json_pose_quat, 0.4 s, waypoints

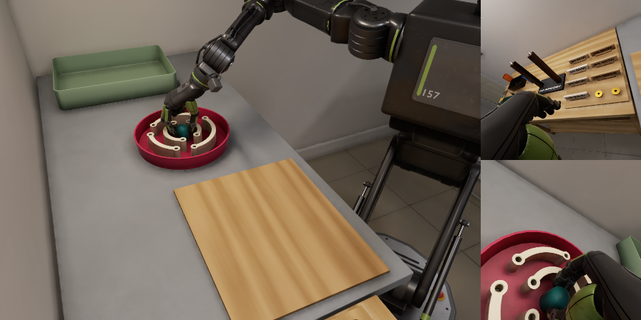R 312 -590 45, 1 0 -100, 68 -74 0, 26, tips 15 26 124, 24 66 125, 6 67 125, -10 43 56, -22 42 51. L 400 148 281, 0 1 -100, -100 0 0, 96, tips 15 12 123, 21 -106 124, 4 -106 125, -13 -107 122, -28 -104 102. Base. Camera 935 17 610, -66 -44 -62, -57 82 2
{"right": {"position": [0.312, -0.590, 0.045], "rotation": [0.001, 0.932, 0.364, 0.003], "gripper": 0.026, "thumb": [0.015, 0.026, 0.124], "index": [0.024, 0.066, 0.125], "middle": [0.006, 0.067, 0.125], "ring": [-0.010, 0.043, 0.056], "little": [-0.022, 0.042, 0.051]}, "left": {"position": [0.400, 0.148, 0.281], "rotation": [0.003, -0.707, 0.707, 0.001], "gripper": 0.096, "thumb": [0.015, 0.012, 0.123], "index": [0.021, -0.106, 0.124], "middle": [0.004, -0.106, 0.125], "ring": [-0.013, -0.107, 0.122], "little": [-0.028, -0.104, 0.102]}, "base": [0.000, 0.000, 0.000]}

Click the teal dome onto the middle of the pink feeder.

{"right": {"position": [0.311, -0.589, 0.030], "gripper": 0.011, "thumb": [0.018, 0.067, 0.106], "index": [0.021, 0.046, 0.118], "middle": [0.005, 0.047, 0.116], "little": [-0.021, 0.041, 0.051]}, "left": {"position": [0.399, 0.150, 0.281], "rotation": [0.003, -0.707, 0.707, 0.000]}}
